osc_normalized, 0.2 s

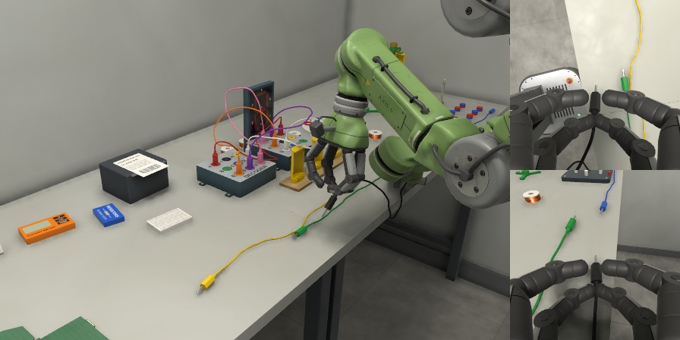R 296 -241 27, 11 -86 -49, -99 -13 1, 12, tips 18 -14 131, 18 14 130, -18 7 144, -18 -7 144. L 323 132 127, 5 20 -98, 97 -26 0, 12, tips 18 14 131, 18 -14 130, -18 -6 143, -18 6 144. Base. Camera -45 869 560, 54 -72 -43, -80 -60 0

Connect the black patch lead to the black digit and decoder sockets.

[0.004, -0.009, 0.069, 0.086, -0.022, -0.035, 0.82, 0.000, 0.000, 0.000, 0.000, 0.000, 0.000, 0.000, 0.000, 0.000, 0.000, 0.000, 0.000, 0.002, 0.000, -0.001, 0.000, 0.000, 0.000, 0.81, 0.000, 0.000, 0.000, 0.000, 0.000, 0.000, 0.000, 0.000, 0.000, 0.000, 0.000, 0.000, 0.000, 0.000, 0.000]
